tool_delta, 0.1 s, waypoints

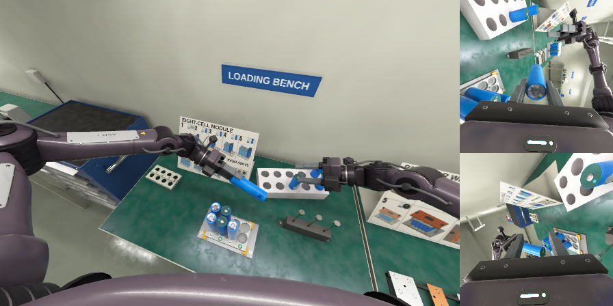R 257 470 313, -81 46 36, 34 87 -35, 52. L 21 461 289, 83 41 -36, 32 -90 -29, 39. Base. Camera 740, 0 75 66, 100 0 0

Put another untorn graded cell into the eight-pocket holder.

R519515490484507507500 L494495511512493506490 B500500500
